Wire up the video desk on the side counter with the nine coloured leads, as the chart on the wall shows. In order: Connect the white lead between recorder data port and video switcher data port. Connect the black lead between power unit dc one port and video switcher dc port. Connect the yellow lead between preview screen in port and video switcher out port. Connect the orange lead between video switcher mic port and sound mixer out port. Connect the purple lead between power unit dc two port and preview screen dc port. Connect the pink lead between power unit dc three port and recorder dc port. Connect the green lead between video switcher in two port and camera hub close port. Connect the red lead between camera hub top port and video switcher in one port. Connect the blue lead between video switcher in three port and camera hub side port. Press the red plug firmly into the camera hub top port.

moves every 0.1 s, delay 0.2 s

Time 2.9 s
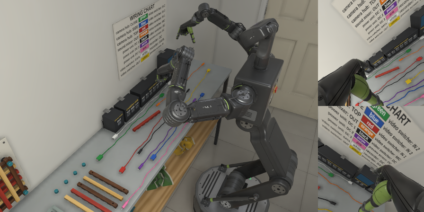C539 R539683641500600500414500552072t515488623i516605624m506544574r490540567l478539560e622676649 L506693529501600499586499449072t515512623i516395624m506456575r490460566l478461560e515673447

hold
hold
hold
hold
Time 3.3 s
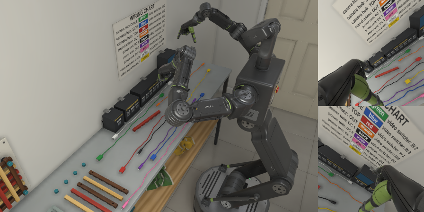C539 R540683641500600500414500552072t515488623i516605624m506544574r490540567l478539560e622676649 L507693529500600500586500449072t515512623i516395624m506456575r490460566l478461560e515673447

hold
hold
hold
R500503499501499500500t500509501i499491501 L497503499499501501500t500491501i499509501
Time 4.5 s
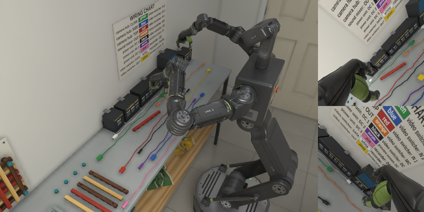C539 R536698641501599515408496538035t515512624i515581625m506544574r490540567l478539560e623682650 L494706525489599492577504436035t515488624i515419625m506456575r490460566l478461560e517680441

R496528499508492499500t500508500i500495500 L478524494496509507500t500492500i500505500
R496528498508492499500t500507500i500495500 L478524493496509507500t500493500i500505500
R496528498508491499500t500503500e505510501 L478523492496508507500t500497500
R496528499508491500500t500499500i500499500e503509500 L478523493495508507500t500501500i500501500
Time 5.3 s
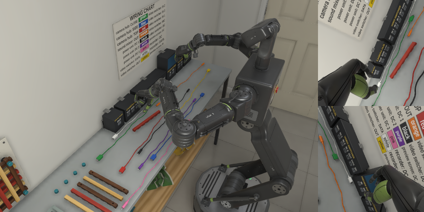C539 R531725641498592540401493509010t516528624i516563624m506544573r490540566l479539560e626693650 L471729519464592484555506417010t516472624i516436624m506456574r490460566l479461559e521689434

R496528498507492499500t499499500i499502500m500500501r500500501l500500501 L478524493495508507500t500501500i500499500m500500501r500500501l500499500e501502498
R497528499508492499500i499506501m500500502r500500501l500500501 L478523493496508507500i499494501r500500501l500500501e500506501
R497528499508491499500m500500502r500500502 L478523493496508507500m500500502e500508501
R496527499508491500500t500497501 L478523493496509507500i499496501
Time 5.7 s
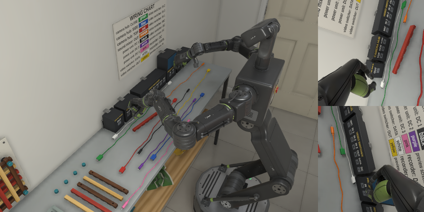C539 R529738641494587550400495496007t515531623i515563624m506544574r490540566l479539559e626699650 L460740516453586482543505410007t515469623i516438624m506456574r490460566l479461559e522692433

R496529500508492500500 L478524493496509506500
R493528503507493499500 L477525495496507506500
R489527504506494499500 L477524497496506505500
R485525507505495500500 L477524498497505504500
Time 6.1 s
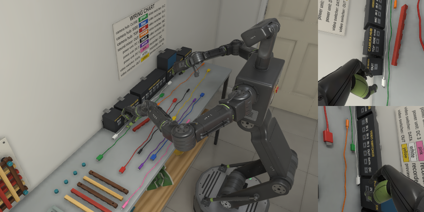C539 R526750641488580558401498483012t515528624i515566625m506544574r490540566l479539560e625704648 L449751514443581483531502405013t515473624i515434625m506456574r490460566l478461560e521695435

R484523508504496500500 L478522499498504504500
R488516506502497500500 L484516500499503503500
R494510503501498500500 L491509500
R498504502 L497504499500501501500
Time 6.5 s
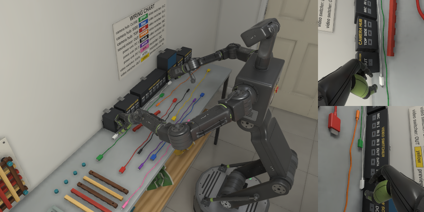C539 R518760644485577562403500477012t515528624i515566625m506544574r490540566l479539560e620708646 L439760513438577484525500403013t515473624i515434625m506456574r490460566l478461560e518698441

hold
hold
hold
hold
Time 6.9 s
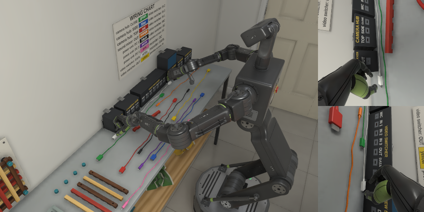C539 R518762645485577562403500476012t515528624i515566625m506544574r490540566l479539560e619709645 L438762513437577485524500403013t515473624i515434625m506456574r490460566l478461560e518699441

hold
hold
R502498500 L502497501
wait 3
R499501502504499501500 L499503501498499504500
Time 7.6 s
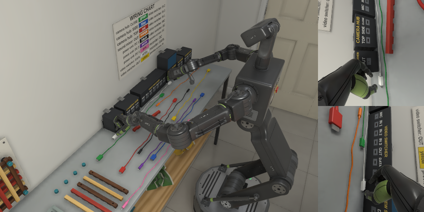C539 R518761645485577562403500476012t515528624i515566625m506544574r490540566l479539560e620709646 L438761513437577485524500403013t515473624i515434625m506456574r490460566l478461560e518699441

R496504503508499502500 L497507503498499507500
R495510502508500502500 L497512505498500507500
R495513502507500502500e492507495 L497515504498500507500
R497512502e494506496 L499513502
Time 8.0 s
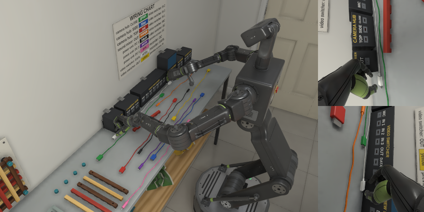C539 R516763646483572568403500475012t515528624i515566625m506544574r490540566l479539560e619710645 L437764514433572483525500403013t515473624i515434625m506456574r490460566l478461560e518701442

R500509501e498506497 L501510501500500502500
R502506500 L501505500
R504504498 L503503499
R506502497500504500500 L507501498500496500500
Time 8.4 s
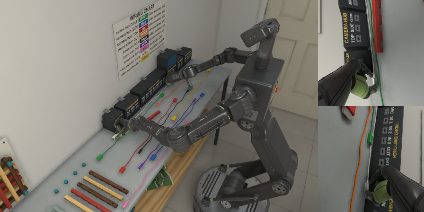C539 R515768647482568571403500476012t515528624i515566625m506544574r490540566l479539560e617714643 L436769515429568482525500403013t515473624i515434625m506456574r490460566l478461560e518708445

R508500494500508500500 L511500497500491500500
R511500490501513500500 L514499496500487500500e502506500
R512500489501516500500 L515499495500484500500
R511498490500516500500 L515497496500484500500t500500501
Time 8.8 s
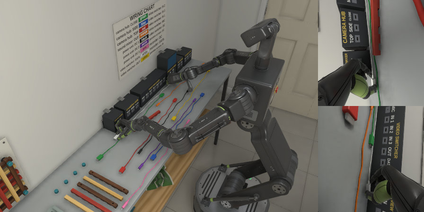C539 R518769644490568573401500487013t515528624i515567625m506544574r490540566l479539560e616716642 L440770513432568474536500407013t515473624i515434625m506456574r490460566l478461560e519710444

R509495492499515500500 L512494497500485499500
R505490495497513500500 L507490499501487497500
R501486500495511500500 L501486501503489496500
R498488504495513501500 L496486501503488496500
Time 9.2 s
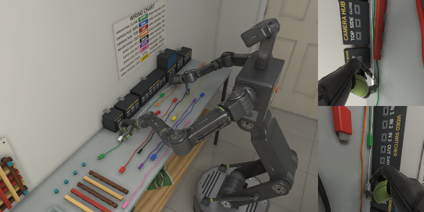C539 R522768641505569572400500507012t515528624i515566625m506544574r490540566l479539560e612719639 L445769511439569461554500416013t515473625i515434625m506456574r490460566l478461560e520712444

R497491507495515502500 L494489501504485496500
R496493508494516502500e483497492 L493491501505483495500
R496494508494516502500e484496492 L493492500504484495500
R498494506496513502500 L494492500503487497500
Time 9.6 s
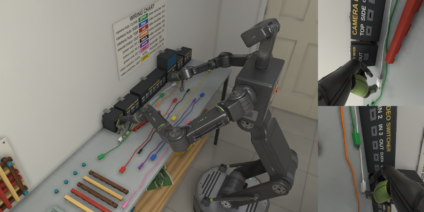C539 R521763643520576562405499531012t515528624i515566625m506544574r490540566l479539560e606718636 L443764511455576453573500431013t515473625i515434625m506456574r490460566l478461560e517712451

R499496504497510501500 L497494500502491498500
R500497503 L499496500501495499500
R501498501
R502499500500500500500
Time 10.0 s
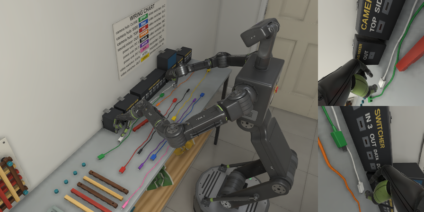C539 R520762644527579554411500545012t515528624i515566625m506544574r490540566l479539560e602717633 L441762511466580450582499443013t515473625i515434625m506456574r490460566l478461560e515711456

hold
hold
R501500500502503499500 L504500503499499501500t500494499i500505500
R501502499504506498500 L507502506497499503500
R501503498506509497500 L509505509494498504500t500494500i501505500
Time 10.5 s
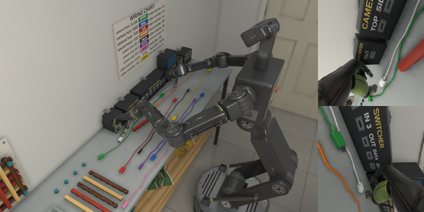C539 R521762644528579554411500546012t515528624i515566625m506544574r490540566l479539560e602717633 L441762511466579450582500443013t515473625i515434625m506456574r490460566l478461560e515712456

R501504498507511496500 L510507510493497505500t500496500i501505500
R501506498507512495500 L510509510492497505500t500501500i500501500
R501508498507512495500 L509510508493498505500t501493498i501509498m500500499r500500499l501500499
R501509499506509497500 L507511505495498504500t500500499i500501500m500501500r500499500l501500500
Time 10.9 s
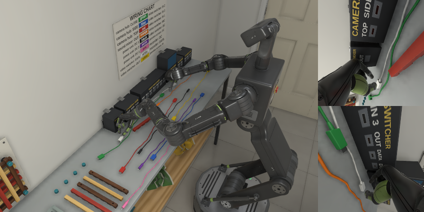C539 R521765644543571556420501560012t515528624i515566625m506544574r490540566l479539560e593719626 L444765515462571441584500446003t515466624i516441626m506456574r490460566l478461560e515715462

R501510499504505498500 L503511501496499502500t500492498i501507498m500500499r500500499l500500499
R502508500 L501508500498499501500t501488496i502511495m500500497r500500497l500500498
R502505500 L502504501t501485495i502515494m500500497r500500497l501500497
L502501500t501492498i502508497m500500497r500500497l501499497
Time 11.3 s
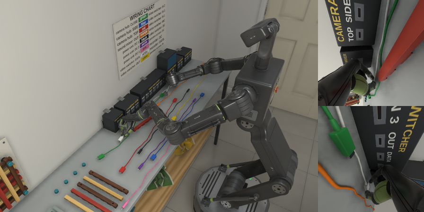C539 R521769643551566556426500567012t515528624i515566625m506544574r490540566l479539560e588721619 L445770516461566436585500448000t516461623i517446624m506456573r490460565l479461559e515718466

Lt500499500i500502500m500500497r500500497
Lm500500497l500500498
Lt500498499i500503499m500500497r500499498l500500498
L501501500t500498500i500502500m500500497r500499498l500499498
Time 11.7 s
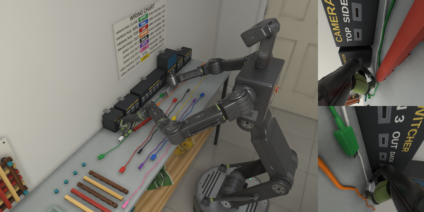C539 R522769643550566556426500567012t515528624i515566625m506544574r490540566l479539560e588721619 L446770516461566436586501448000t516460623i517447624m506456570r490460561l479460556e515719466

R501500500 Lt500499500i500501500
R501501500 Lt500500501i500499500m499500500r499499500l500499500
Li500499500m500500502r500500502l500500502
Lt500501500i500498500m500500503l500501502
Rt501500500 Lt500501500i500499501m500500503r500500503l500501502
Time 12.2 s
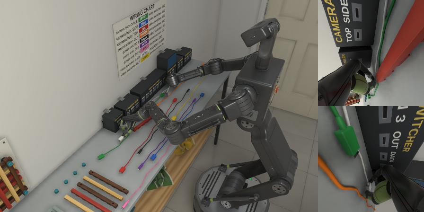C539 R522770643550566556426500567012t514528624i515566625m506544574r490540566l479539560e588721619 L446770516461566436586501448000t516461623i517447624m506456567r490459559l479459554e515719467

Lm500500503r500500502l501501502
Lt500501501i500498501r500500502
L501500499t500504501i499495501m500500502l500500502
L501499499t500508501i499490501m500500502r500500502l500500502e498496500
Ri500500501 L501498499t500511500i499487501m500500502
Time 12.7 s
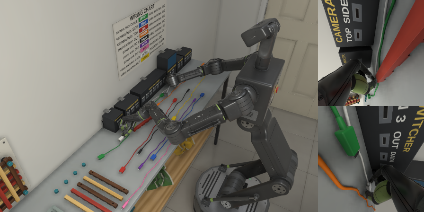C539 R521770643550566556426500567012t514528624i515566625m506544574r490540566l479539560e588721619 L446770516461566436586501448000t515462624i517447625m506456571r490459563l479461557e515719467

L501498499t500510500i499488500m500500502r500500502
Rt502500501 Lt500506500i499493500l500500501
Rm500500501 L502498498t500502500i499497500r500501501
L501498497
